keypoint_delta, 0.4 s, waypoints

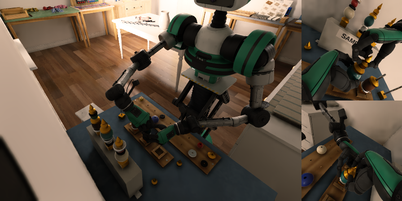R -16 568 475, 20 96 18, 77 -4 -64, 12, tips 17 27 106, 18 64 108, 6 43 74, -10 40 66, -22 39 59. L -15 606 472, -82 33 46, 49 -1 87, 38, tips 15 -16 124, 23 -70 126, 6 -69 125, -10 -43 56, -22 -42 51. Base. Camera 702, 0 66 76, 100 -1 0

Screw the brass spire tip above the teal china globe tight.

R494501509527499478498500483t501510496i502490495m501500497r500500498l501500497 L500500500493499487508499512t503468492i498518495m500514495r500500500l501501501 B500500500
